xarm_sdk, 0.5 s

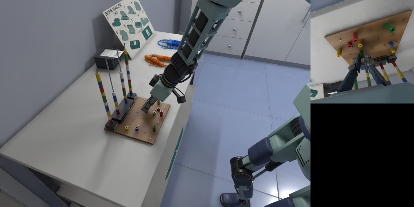R 588 -181 824, 48 -12 -87, 25 97 1, 12. Camera 482 362 1379, 9 -71 -70, -99 -11 -1
arm.set_servo_cartesian([587.7, -181.0, 823.9, 179.4, 29.9, 165.5])
arm.set_gripper_position(75)

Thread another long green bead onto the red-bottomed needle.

arm.set_servo_cartesian([592.2, -176.1, 893.3, 179.5, 29.9, 165.5])
arm.set_gripper_position(58)
